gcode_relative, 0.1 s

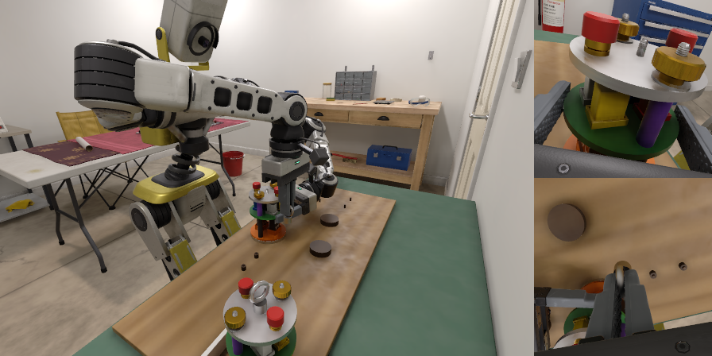R 440 -114 147, 1 0 -100, -5 -100 0, 6. L 346 -47 85, -38 -92 -9, -92 38 1, 94. Base. Camera 704 -578 424, -52 77 -36, 83 55 -2

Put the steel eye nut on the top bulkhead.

T1 G91 G1 X-10.5 Y6.5 Z11.2 A-0.1 B-0.2 C10.5 S0.0
T2 G91 G1 X0.0 Y0.0 Z0.0 A0.0 B0.0 C0.0 S84.3
